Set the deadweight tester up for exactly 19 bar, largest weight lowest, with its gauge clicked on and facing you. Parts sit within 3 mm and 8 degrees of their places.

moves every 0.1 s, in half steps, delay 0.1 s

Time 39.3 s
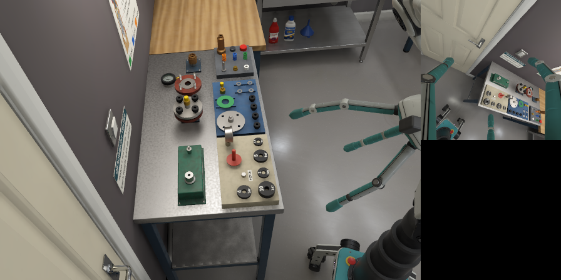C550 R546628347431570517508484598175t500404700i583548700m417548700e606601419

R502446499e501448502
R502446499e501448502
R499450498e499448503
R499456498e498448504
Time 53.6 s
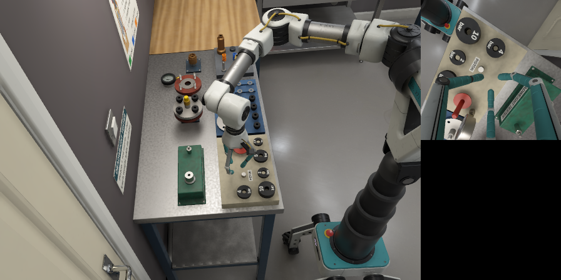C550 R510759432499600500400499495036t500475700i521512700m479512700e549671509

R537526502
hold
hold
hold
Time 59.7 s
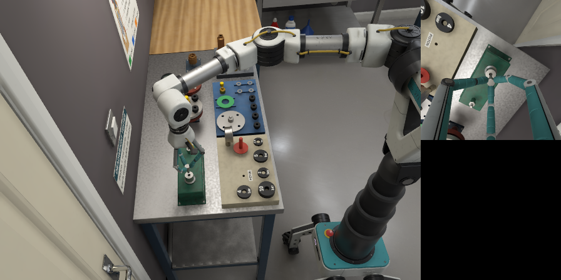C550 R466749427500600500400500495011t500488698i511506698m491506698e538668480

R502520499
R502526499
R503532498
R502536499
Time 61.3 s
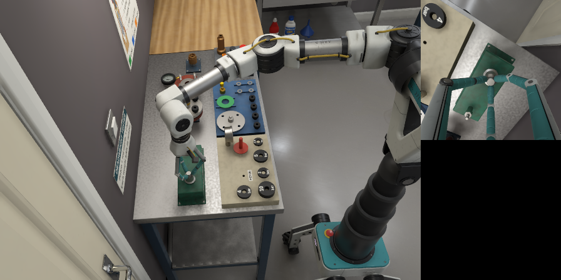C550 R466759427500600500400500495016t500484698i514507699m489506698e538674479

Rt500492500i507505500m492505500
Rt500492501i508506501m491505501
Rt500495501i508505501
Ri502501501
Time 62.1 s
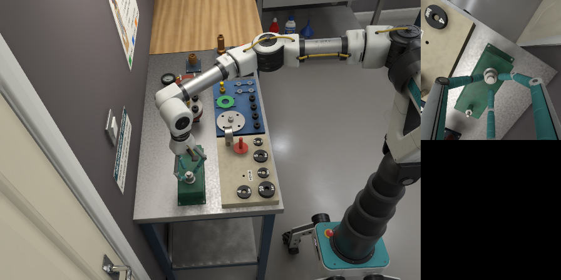C550 R466756427500600500400500496035t500476699i522512700m480512699e538673479

R564442539500514500500
R589462554500518500500
R603480564499520498500
R609490567499522498500
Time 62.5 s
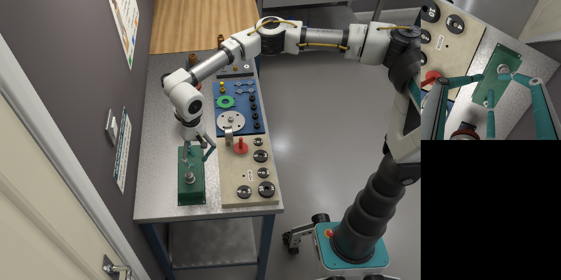C550 R477747434499600500400499504036t500476699i521512700m479512700e541667493

R609494567501522497500
R609494567501522497500
R609494567501522497500
R609494567501522497500
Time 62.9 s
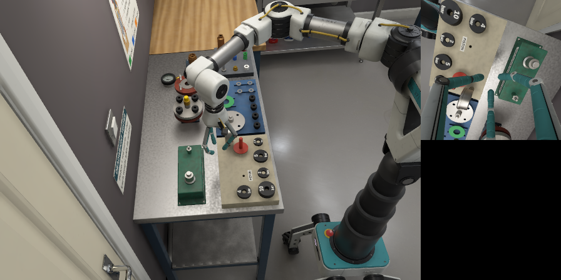C550 R495746446499600500401499517036t500476699i521512700m479512700e550666513

R604502565501522497500
R591516564501518497500
R568530555501514497500
R543538543
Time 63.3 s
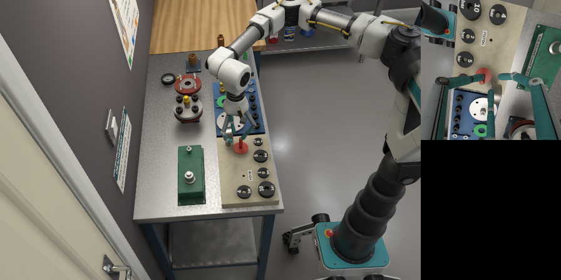C550 R512748458500600500404500529036t500476699i521512700m479512700e562666529

R521534527
R509520513500500500500
hold
hold
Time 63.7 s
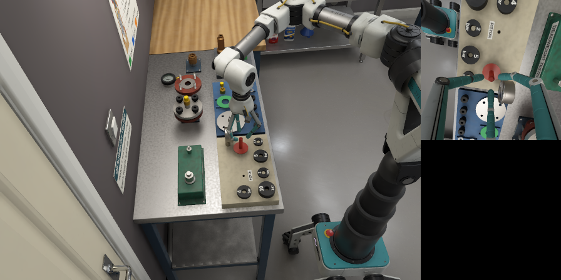C550 R515753463500600500405500531036t500476699i521512700m479512700e567669534

hold
R501516497e499502498
R499536496
R499548496
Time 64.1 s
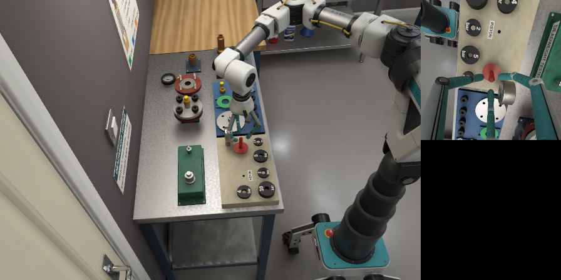C550 R515755463500600500405500531036t500476699i521512700m479512700e567669534

R501550497
R501546497
R503540498
R502526499
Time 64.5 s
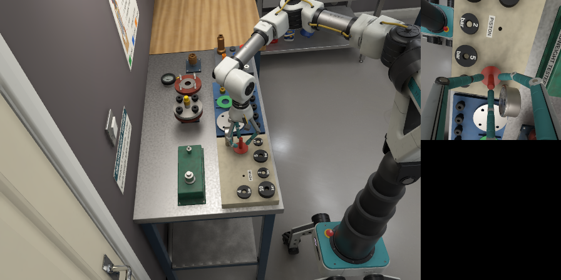C550 R515763463500600500405500530036t500476699i521512700m479512700e567672533

R502512499
hold
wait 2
Rt500504501i495497500m505497500
hold
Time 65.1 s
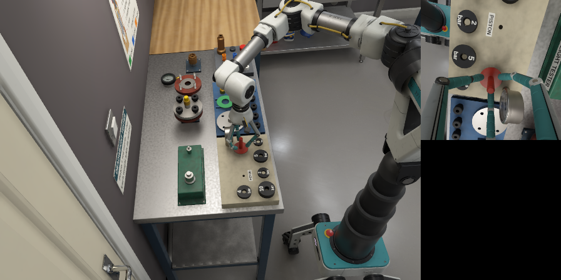C550 R515766463500600500405500530036t500476699i521512700m479512700e566673532

Rt500505500i495497500m505497500
Rt500506500i495497500m505497500
Rt500506500i495497500m505497500
Rt500505500i495497500m505497500
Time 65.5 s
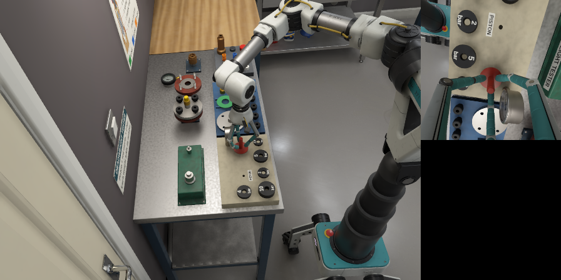C550 R515766463500600500405500530022t500482700i515509700m485508700e566673533

Rt500506500i495497500m505497500
Rt500506500i495497500m505497500
Rt500504499i495497498m505497498
Rt500509496i487492494m513493494
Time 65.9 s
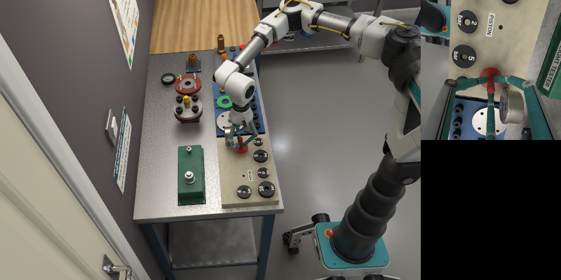C550 R515766463500600500405500530011t500488701i511506701m490506701e566673533

Rt500515493i480488490m520488490
Rt500517493i478488490m521488490
R504488492t500516494
R507470486t500515494m521488490
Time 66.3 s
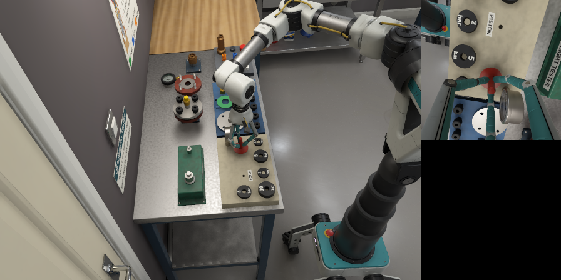C550 R515766463500600500405500531009t500489699i510506700m491505700e566673533

R507450474
R508432461
R501424451
R491424443
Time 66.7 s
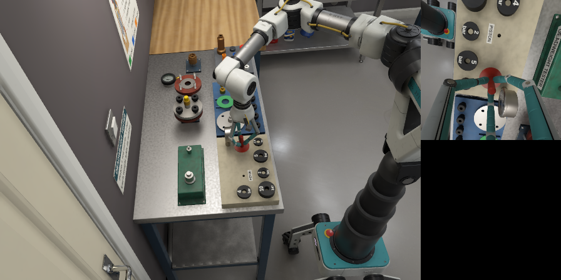C550 R516758459500600500405500531009t500489699i510506700m491505700e565671532

R467436440502494499500
R437452438502484499500e448480441
R413468438500478500500e441486426
R396480437500474500500e439490416
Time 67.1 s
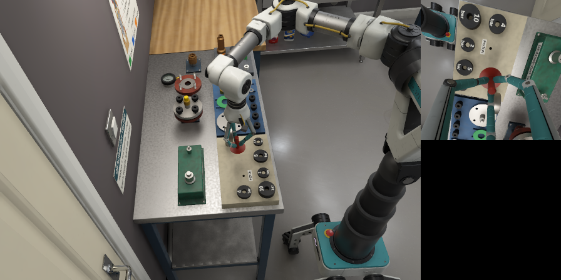C550 R509748449500600500403500525009t500489699i510506700m491505700e558667524

R392490440500474500500
R391492441499474503500
R391492441499474503500
R392492442499474503500
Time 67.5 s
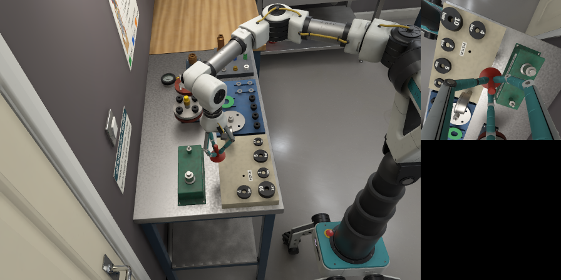C550 R490746439501600500401501510009t500489699i510506700m491505700e548666508

R400494447501478502500
R414498454499482503500
R432500463
R447504471t500514495i478488490m522489490
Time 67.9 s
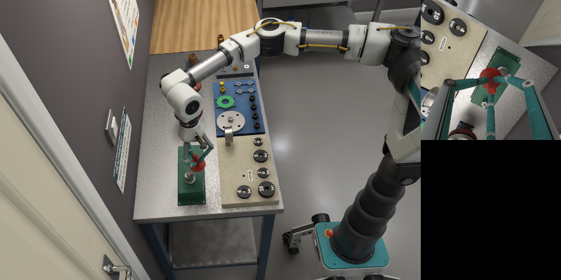C550 R473746430501600500400501498009t500489699i510506700m491505700e540667490

R462504479
R479502487501500502500
hold
hold
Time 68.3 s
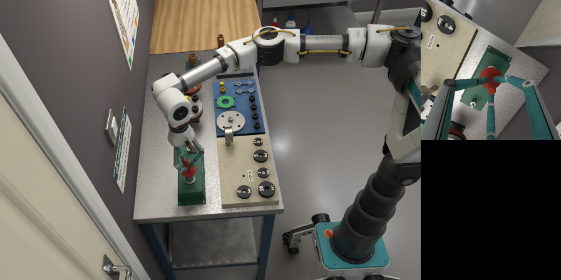C550 R466747427501600500400501497009t500489699i510506700m491506700e538668480

hold
hold
hold
R504502499500500507500
R504506499498500511500
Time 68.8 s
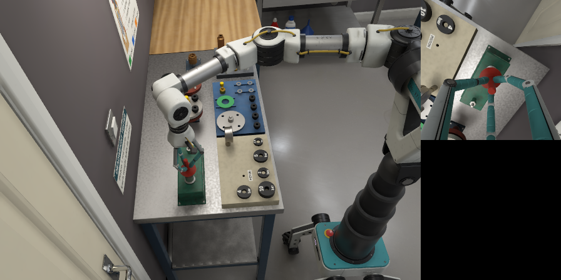C550 R466747427500600500400500497009t500489699i510506700m491506700e538668480

R507512500498500511500
R506516498
R503518498
R502518496
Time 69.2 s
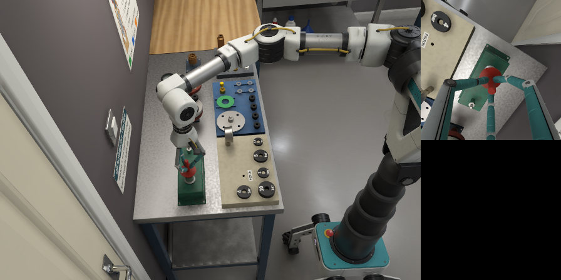C550 R466749427495600499400495497009t500489699i510506700m491506700e539668484

R503512498
hold
R502500499
hold
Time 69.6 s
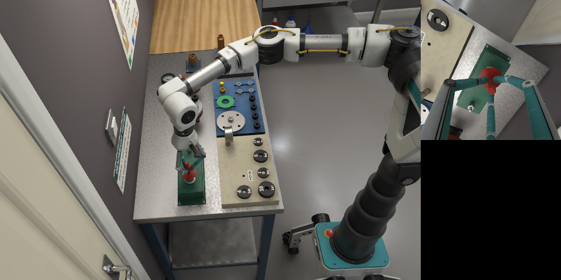C550 R466752427495600499400495497009t500489699i510506700m491506700e539670484

hold
Rt500513495i477489489m522489489
Rt500507498i488494495m512494495
Rt500501500i500500501m500500501
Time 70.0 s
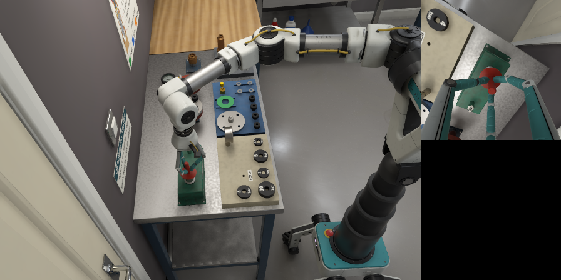C550 R466752427495600499400495497009t500489699i510506700m491506699e539670484

Rt500499500i501500500m499501500
Rt500499500i501501500m499501500
Rt500498499i501501499m499501499
Rt500498500i502501500m498501500
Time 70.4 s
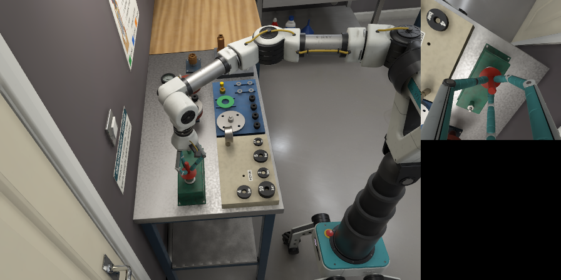C550 R466752427495600499400495497014t500487699i512507700m489507700e539670484

Rt500491500i507504500m492504500
Rt500486501i511506500m488506500
Rt500483501i514508500m485508500
Rt500483501i515508500m485509500
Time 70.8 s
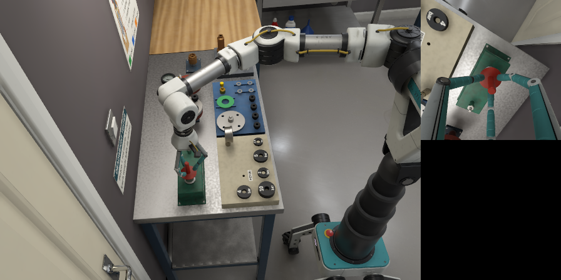C550 R466752427495600499400495497036t500475699i521512700m479512700e539670484

Rt500484500i514508500m486508500
Rt500491500
hold
hold
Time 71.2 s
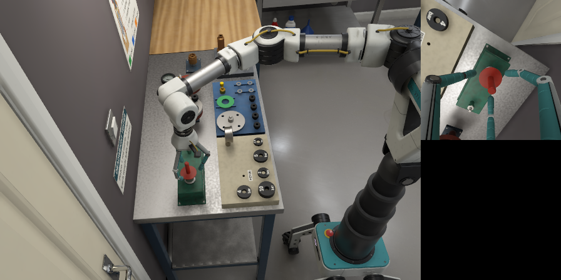C550 R466752427495600499400495497072t500457700i537521700m463521700e539670484

R503482498
R503456498
R516432494
R539422491502500499500
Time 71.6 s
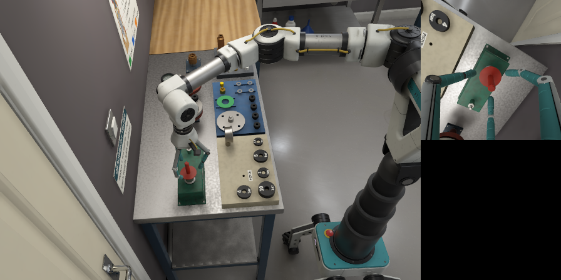C550 R466748427495600499400495497073t500457700i537521700m463521700e539669484

R570434487501500497500
R600458481501500494500
R620484478500500493500
R630500476502500492500
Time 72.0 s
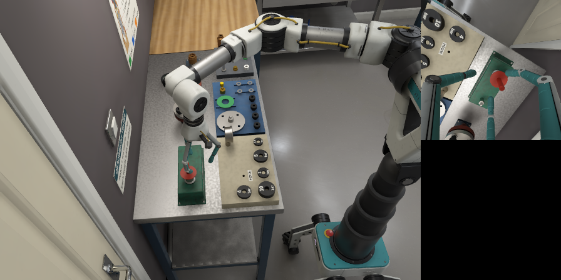C550 R479738425496600499400496497073t500457700i537521700m463521700e541663491

R629514474
R628526475501500494500
R621538477
R613548478e510522522
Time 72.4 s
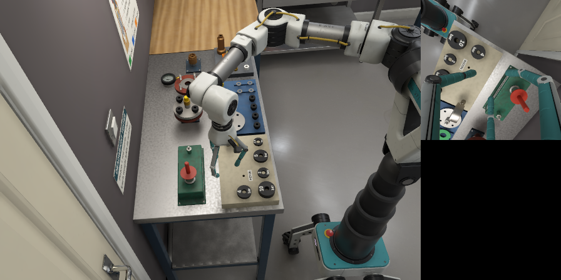C550 R500741421499600500400499497073t500457700i537521700m463521700e543664498

R607558479e508526516
R604564479e507526514
R602568480e506534508
R599568482
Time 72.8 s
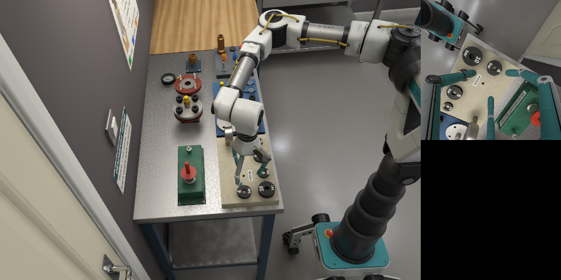C550 R519752418499600500400499497073t500457700i537521700m463521700e545667502

R589560482
R574550484
R550534488
R529518493
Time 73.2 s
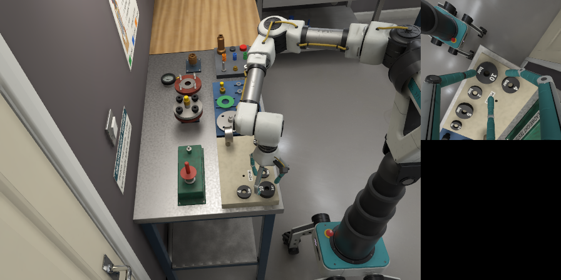C550 R533762415499600500400499497073t500457700i537521700m463521700e545673502

R512506497
hold
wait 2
R502516499
R502534499
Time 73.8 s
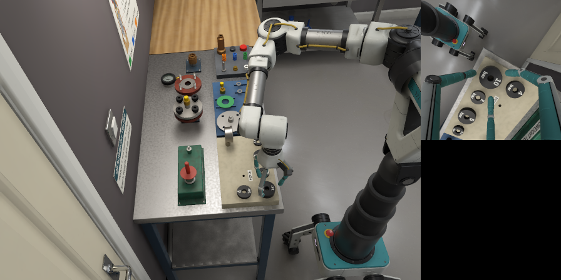C550 R535764415500600500400500497073t500457700i537521700m463521700e545675502

R502546499
R502544499
R502530499
hold
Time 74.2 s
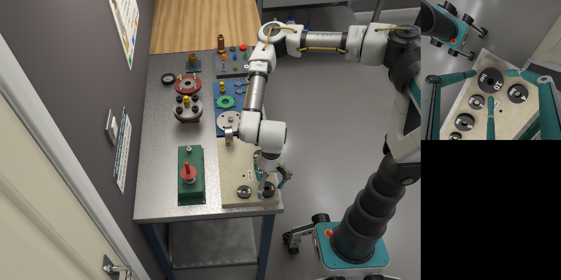C550 R535770415500600500400500497073t500457700i537522700m463521700e545678501

hold
hold
hold
Rt500505500i495497500m505498500
hold
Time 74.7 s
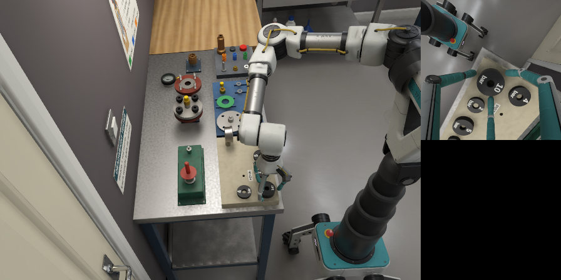C550 R535772415500600500400500497072t500457700i537521700m463521700e546679501

Rt500506500i495497500m505497500
Rt500506500i495497500m505497500
Rt500506499i493496499m506496499
Rt500517496i479488494m521488494
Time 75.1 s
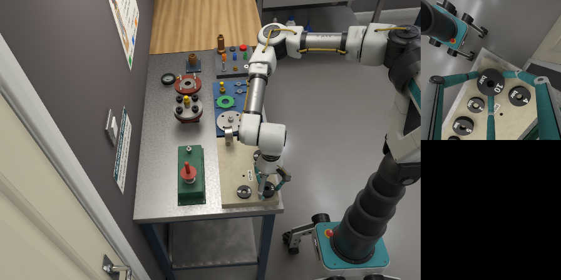C550 R535772415500600500400500497057t500465700i530518700m470518700e546679501

R497484499t500518495i478487493m522487493
R488462501t500515497i481489495m519489495
R477432501t500512497i483490495m516490495
R469408504i484491496m514490496
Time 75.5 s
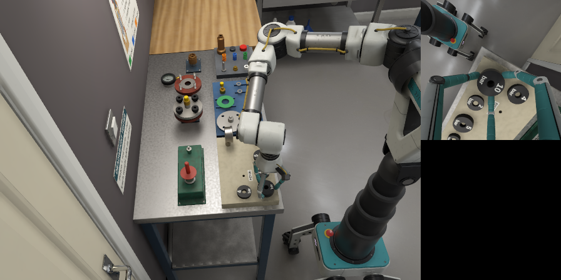C550 R534769415500600500400500497054t500467699i529517699m472517699e546678501

R462392504t500511497i485492496
R456388506t500511498i485491496
R445392508t500513498i484490496m516490496
R435402510t500515497i481489495m518489495
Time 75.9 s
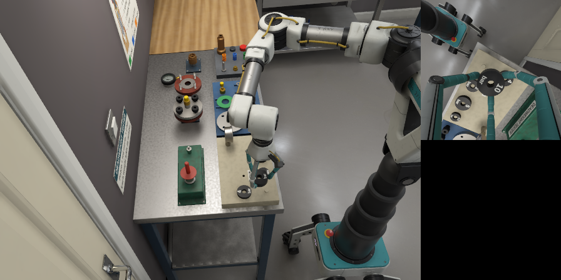C550 R527752417500600500400500496054t500466699i529517699m471517699e545670503

R420414513
R406430514t500514497i482490495m517489495
R393446516t500513497i483490495
R385464519i484490496m516490496
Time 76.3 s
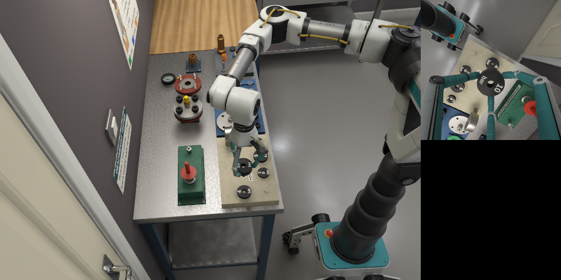C550 R512739419500600500400500497054t500466699i528517699m471517699e545663502

R379478521
R376486520
R381492519
R385496519
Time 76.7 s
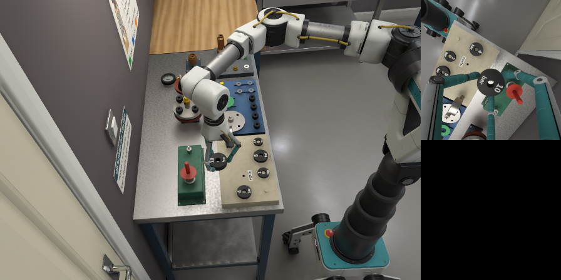C550 R491736423501600500400501497054t500467699i529517699m471517699e542662496

R400498516
R415500513t500512498m515489496
R432500509
R443502509i484491496
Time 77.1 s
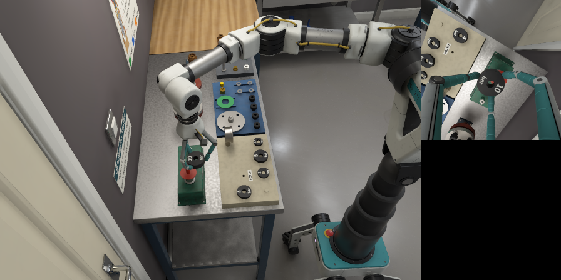C550 R473736426501600500400501497054t500466699i529517699m471517699e540662487

R460500505501500502500i485491496m515490496
R478500503
hold
hold
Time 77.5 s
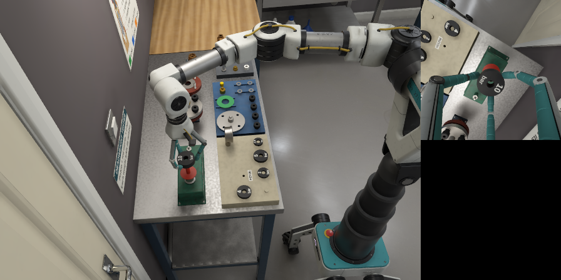C550 R466737427501600500400501497054t500466699i528517699m471517699e538663480

hold
R503500498
R505508497t500511498i486491496m515491496
R505516497
R505520497
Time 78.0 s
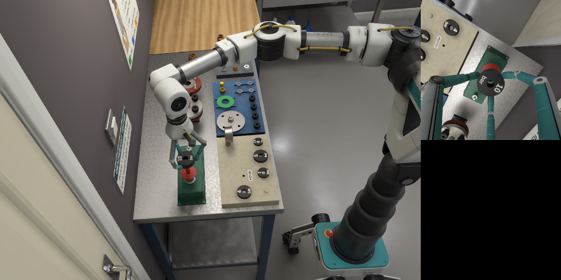C550 R466738427500600500400500497054t500466699i528517699m471517699e538664480

R503528498
R503538498
R503548498
R503552498
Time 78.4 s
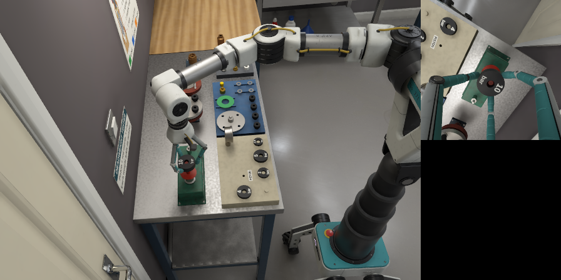C550 R466743427500600500400500497054t500466699i529516699m471517699e538666480

R504548499
R504538499
hold
R503508498
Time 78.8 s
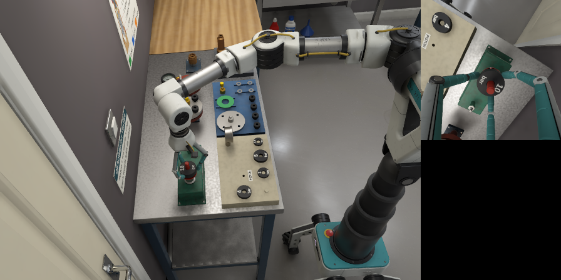C550 R466752427500600500400500497054t500466699i529516699m471517699e538671480

hold
hold
hold
Rm514491496
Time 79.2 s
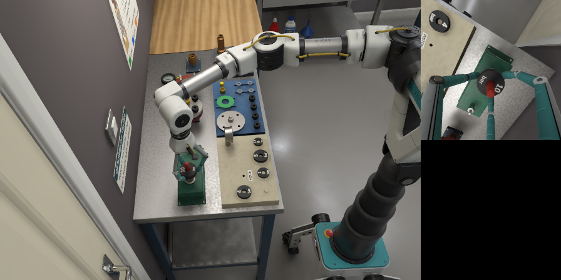C550 R466754427500600500400500497055t500466699i529517699m471517699e538672479

R502496499t500505499i493496498m507496498
Rt500499500i501500500m500500501
Rm499500500
Rt500499500i501501500m499501500
Rt500498500i501501500m498501500
Rt500497500i503502500m497502500
Rt500495500i505503500m495503500
hold
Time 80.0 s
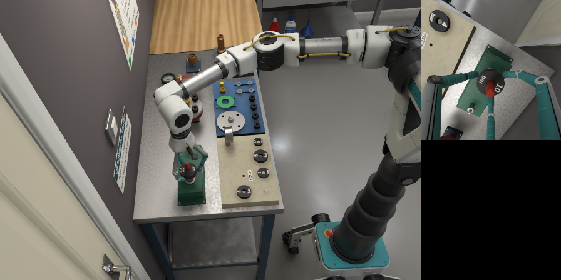C550 R466754427500600500400500497063t500462699i532519700m467519700e538672479

Rm498501500
hold
R503482498
R503458498
R510430501
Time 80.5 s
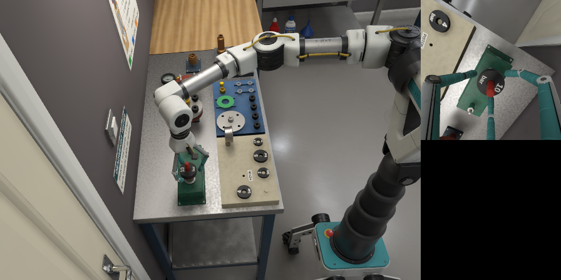C550 R466754427500600500400500497069t500459699i535520699m464521700e538671479

R521414506
R546422515
R578446527
R604472537
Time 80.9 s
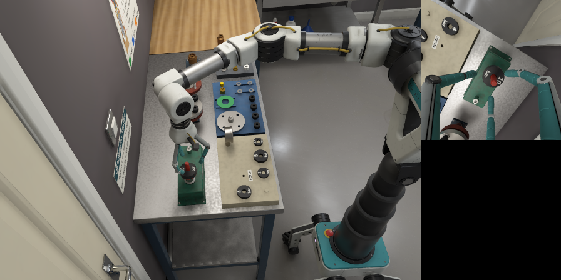C550 R469741428500600500400500497069t500459699i535520699m464521700e539665484

R615490543
R620502543
R620514543
R616526540
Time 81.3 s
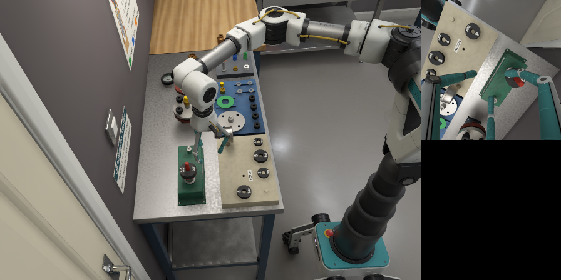C550 R487738435499600500400499497069t500459699i535520699m464521700e545664503

R610536539
R604544537
R597552534
R593560532
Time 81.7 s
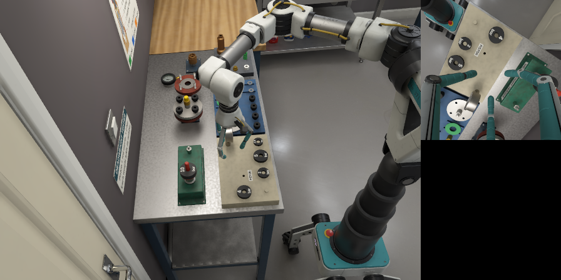C550 R506744442499600500400499497069t500459699i535520699m464521700e553666517

R592566533
R590566531e546522551
R588564531
R577556526
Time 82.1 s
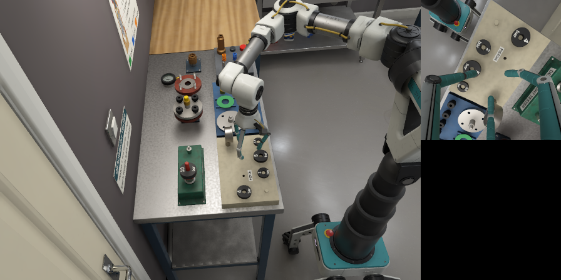C550 R521755448500600500400500497069t500459699i535520699m464521700e561671527

R562546521
R542530513
R523516506
hold
